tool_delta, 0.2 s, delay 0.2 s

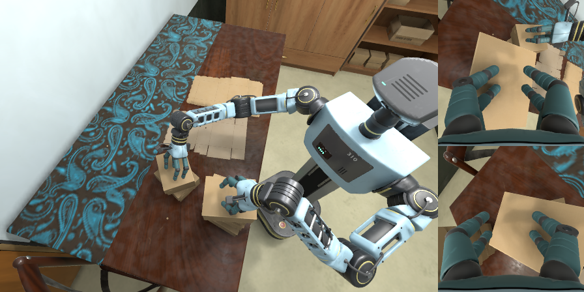R -171 767 322, -20 80 -57, -59 36 72, 68, tips 19 -42 131, 19 42 131, -19 41 131, -19 -42 131. L 43 618 181, -53 81 26, -11 -36 93, 38, tips 19 27 131, 19 -27 131, -19 -26 131, -19 27 131. Camera 961, 2 86 50, 100 -2 0

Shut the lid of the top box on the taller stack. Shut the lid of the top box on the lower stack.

R511478481507496513481t500511499i500485499m500486499r500515499 L480507469509502510467t500486496i500522493m500520494r500478493
